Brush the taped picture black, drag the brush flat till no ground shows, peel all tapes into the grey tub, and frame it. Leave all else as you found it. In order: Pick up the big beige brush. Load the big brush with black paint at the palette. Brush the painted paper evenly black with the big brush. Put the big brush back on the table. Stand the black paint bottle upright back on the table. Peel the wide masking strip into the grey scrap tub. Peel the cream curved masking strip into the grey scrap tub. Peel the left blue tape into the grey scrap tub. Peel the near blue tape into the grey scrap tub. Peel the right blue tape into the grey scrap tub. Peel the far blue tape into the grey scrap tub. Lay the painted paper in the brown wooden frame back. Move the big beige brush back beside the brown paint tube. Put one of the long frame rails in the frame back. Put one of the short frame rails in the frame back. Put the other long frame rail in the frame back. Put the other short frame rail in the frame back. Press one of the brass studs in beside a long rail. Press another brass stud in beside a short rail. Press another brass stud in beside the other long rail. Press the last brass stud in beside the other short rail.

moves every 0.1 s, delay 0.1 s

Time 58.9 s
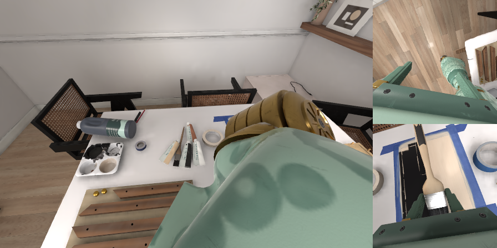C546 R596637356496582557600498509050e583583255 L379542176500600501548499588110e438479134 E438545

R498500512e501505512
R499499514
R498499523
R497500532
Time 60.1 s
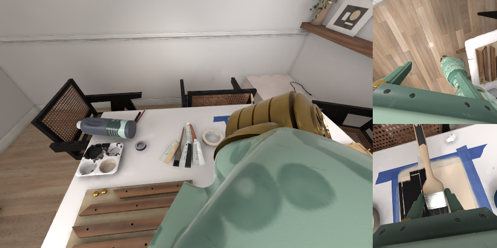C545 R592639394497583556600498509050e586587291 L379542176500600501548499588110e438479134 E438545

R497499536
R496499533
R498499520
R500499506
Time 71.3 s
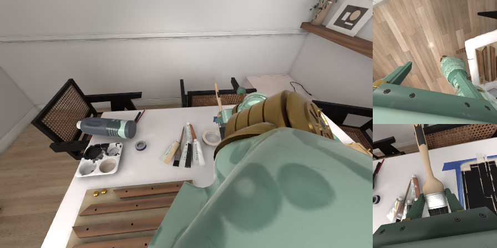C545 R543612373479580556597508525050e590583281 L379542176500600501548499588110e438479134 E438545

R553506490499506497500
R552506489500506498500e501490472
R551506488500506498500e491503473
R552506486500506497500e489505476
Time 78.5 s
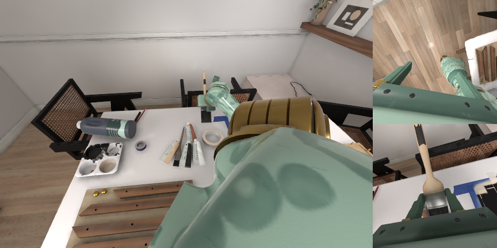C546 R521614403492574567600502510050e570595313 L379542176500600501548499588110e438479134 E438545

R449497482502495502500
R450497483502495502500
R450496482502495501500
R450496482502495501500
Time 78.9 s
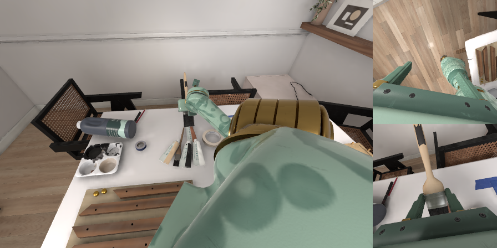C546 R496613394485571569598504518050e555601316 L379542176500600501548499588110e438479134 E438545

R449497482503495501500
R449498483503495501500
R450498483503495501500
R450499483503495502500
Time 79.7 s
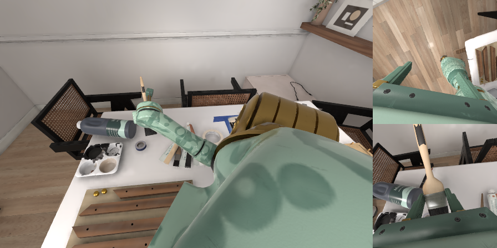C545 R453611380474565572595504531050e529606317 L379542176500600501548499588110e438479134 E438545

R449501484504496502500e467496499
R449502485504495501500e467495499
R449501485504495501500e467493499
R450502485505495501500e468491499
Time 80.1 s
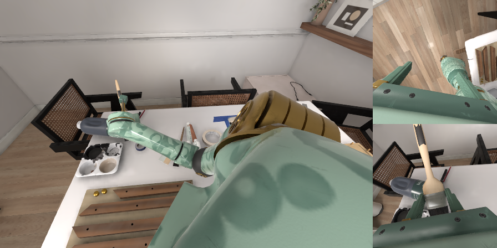C545 R430612373468560574593503538050e513604317 L379542176500600501548499588110e438479134 E438545

R450503485505495501500e467489499
R449504485505495502500e466487498
R449504487505495502500e465485497
R450505487505495501500e464482495
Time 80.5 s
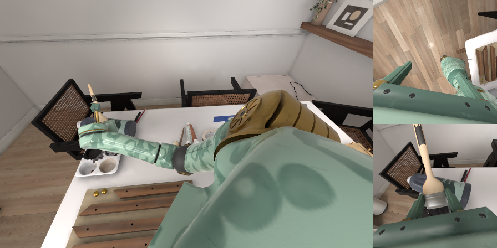C545 R404613366461552576589501545050e494598316 L379542176500600501548499588110e438479134 E438545

R453507488505495501500e465480494
R472513492e479487496
R492519497
R501526501
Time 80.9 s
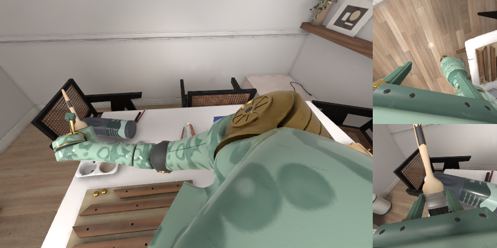C545 R388617362457547577587499549050e484592314 L379542176500600501548499588110e438479134 E438545

R502529501500500500500
R501519500
R501506499
hold
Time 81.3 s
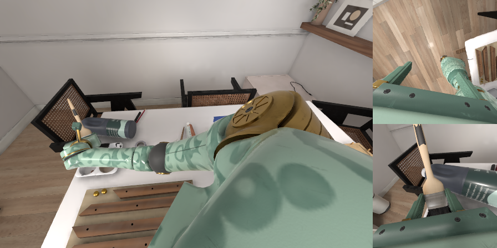C546 R388627362457547577587499549050e483592313 L379542176500600501548499588110e438479134 E438545

hold
hold
hold
hold
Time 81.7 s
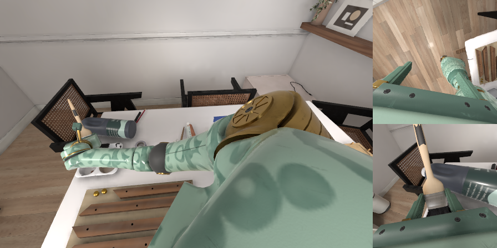C545 R388627362457547577587499550050e483592313 L379542176500600501548499588110e438479134 E438545

hold
hold
hold
hold
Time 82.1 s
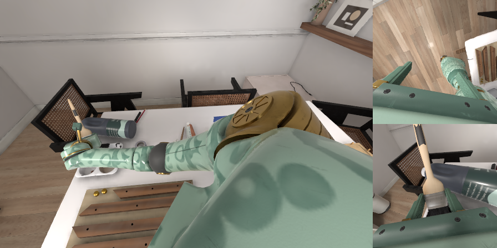C545 R388627362457547577587499549050e483592313 L379542176500600501548499588110e438479134 E438545

hold
hold
hold
R500476500
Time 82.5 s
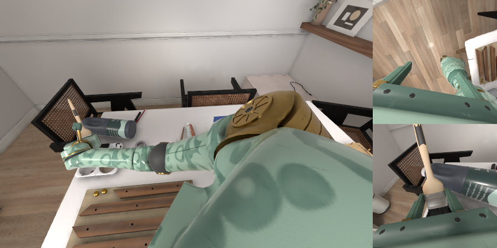C545 R388627362457547577587499549050e483592313 L379542176500600501548499588110e438479134 E438545

R504457500
R522467503498500499500
R541487506497500498500e536518511
R550495509497500498500
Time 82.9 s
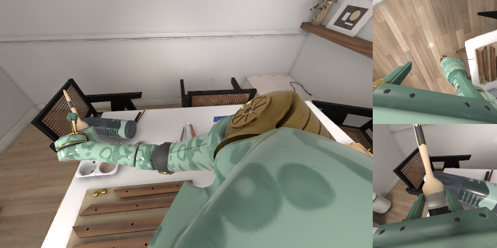C545 R392615362457549576587499550050e487594314 L379542176500600501548499588110e438479135 E438545

R552497509496501498500
R551498508496501498500
R551498507496501498500
R551498507496501498500e541508505
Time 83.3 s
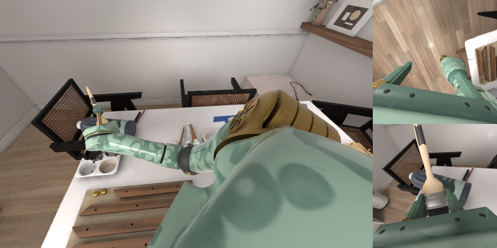C545 R414614366458554573587500550050e506602317 L379542176500600501548499588110e438479134 E438545

R552498508496501498500e542505506
R552499508495501498500e541503503
R551499507495501498500e541501501
R551499507496501498500e542499501
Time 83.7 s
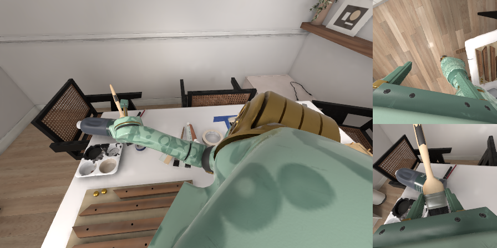C546 R436613368461561569587501549050e525605319 L379542176500600501548499588110e438479134 E438545

R552499507496502498500e542497500
R552498506495502498500e543494498
R552498506496502498500e543491497
R552498506496502498500e544489496
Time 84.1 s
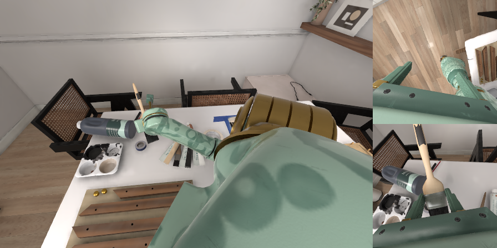C546 R459613371463566565588502548050e544603319 L379542176500600501548499588110e438479134 E438545

R552499505496502498500e544486494
R552498505496503498500
R552498505496503498500
R552498504496503498500
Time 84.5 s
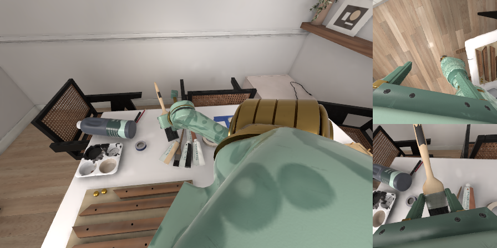C546 R481612373467571562589502545050e563598316 L379542176500600501548499588110e438479134 E438545

R553497503497503498500
R552497503497503498500
R552497502497504498500
R552496501498504498500
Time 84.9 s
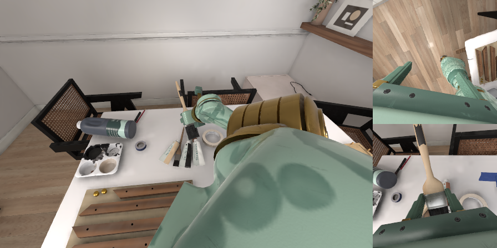C545 R504611375471575559591503542050e580589307 L379542176500600501548499588110e438479134 E438545

R552496501498504498500
R552495500498504498500
R552495500499504498500
R551495499499505498500
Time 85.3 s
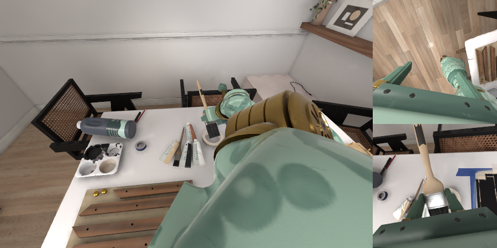C545 R527609375476578557593502537050e591580294 L379542176500600501548499588110e438479134 E438545

R551494498499505498500e505495468
R551493497500505498500e495507467
R548494496500505498500e494507471
R528497497500504499500
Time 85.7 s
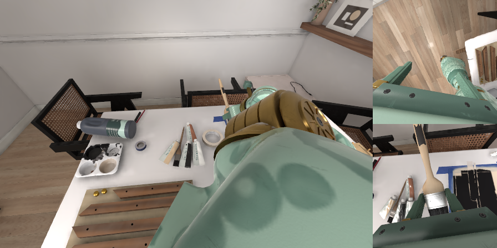C545 R550606374482580558595499530050e594577280 L379542176500600501548499588110e438479134 E438545

R509499499
hold
hold
hold
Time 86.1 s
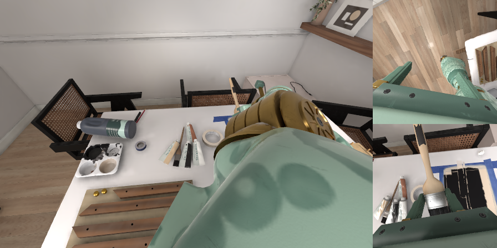C546 R557606373485580558596499527050e594578276 L379542176500600501548499588110e438479134 E438545

hold
B497499498
B489495491
B478490481
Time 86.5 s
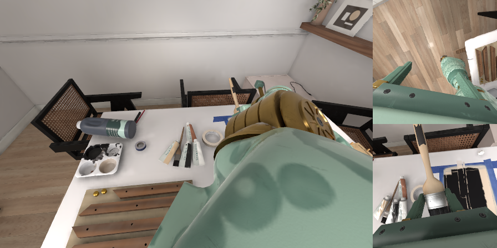C546 R557606373485580558596498527050e594578276 L379542176500600501548499588110e438479134 E438545

B467487472
B460484467
B458483465
B459483465
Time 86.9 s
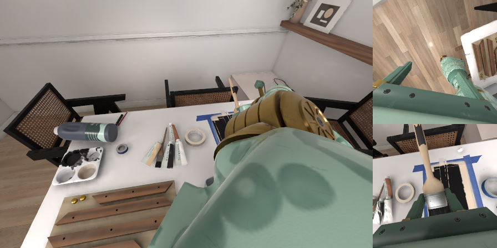C546 R557606373485580558596499527050e593578276 L379542176500600501548499588110e438479134 E438545

B464485469
B472488476
B482493484
B493497494
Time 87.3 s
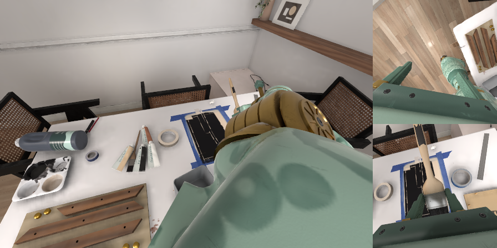C546 R557606373485580558596499527050e593578276 L379542176500600501548499588110e437479134 E438545

hold
hold
hold
hold
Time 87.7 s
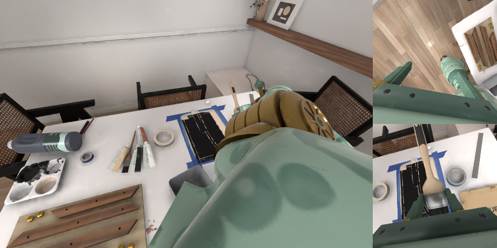C546 R557606373485580558596498527050e594578276 L379542176500600501548499588110e438479134 E438545

hold
hold
R499518500
R500537499
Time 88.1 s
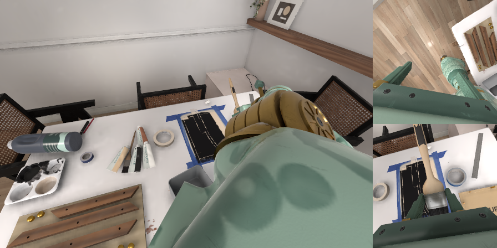C545 R557607373485580558596498527050e592580276 L379542176500600501548499588110e438479134 E438545

R499543500
R499542500500501500500
R499538501499501499500
R498533503498500499500e486515502
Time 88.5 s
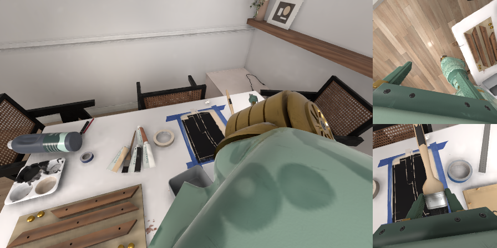C545 R557623373485580558596499526050e586587272 L379542176500600501548499588110e438479134 E438545

R498530504497500500500e488513505
R499527505
R498516508499500499500
R497505511
